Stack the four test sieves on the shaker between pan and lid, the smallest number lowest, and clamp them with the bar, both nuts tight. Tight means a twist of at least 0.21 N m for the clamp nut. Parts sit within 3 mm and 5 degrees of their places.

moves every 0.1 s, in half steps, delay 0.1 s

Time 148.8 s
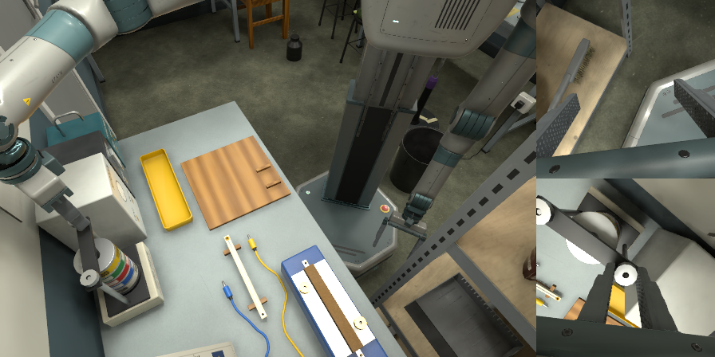C555 R402641324500600499417500556029e429571405 L622806370477588459412499547128e648664416

hold
hold
R504498502502500502500
hold
R504500502
R504502502
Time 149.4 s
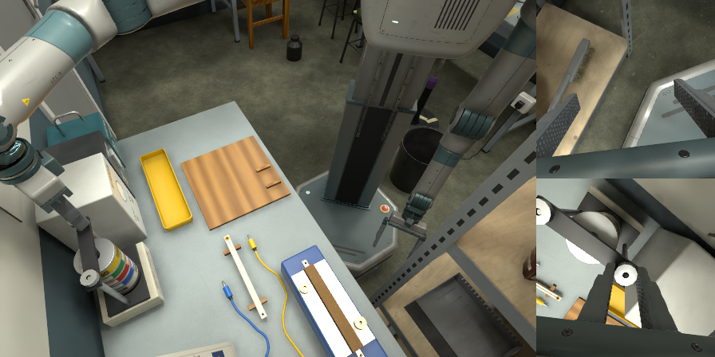C555 R402641324499600500417500556029e429571405 L622806370477588459412499547128e648664416

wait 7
R506502502
R504502500
hold
R500502500
hold
R502502502
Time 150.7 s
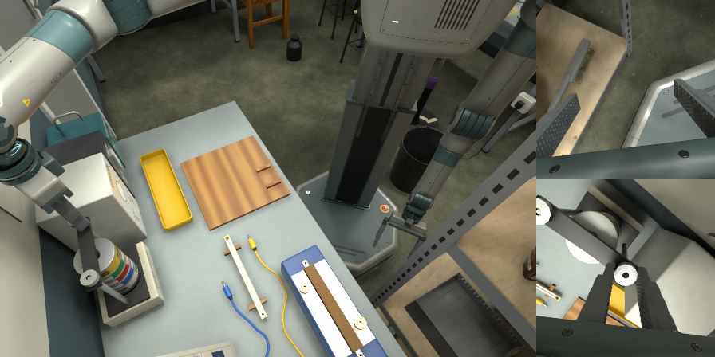C555 R402641324499600500417499556029e429571405 L622806370477588459412499547128e648664416

R500502502
R500502504
hold
R502502506
R504502506
hold
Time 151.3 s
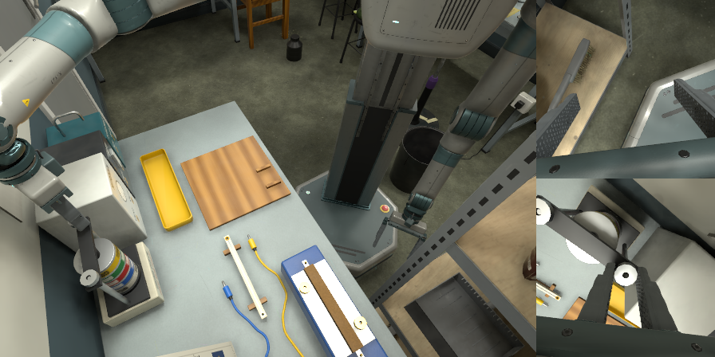C555 R402641324499600500417500556029e429571405 L622806370477588459412499547128e648664416

hold
R506502504
R506502502
hold
hold
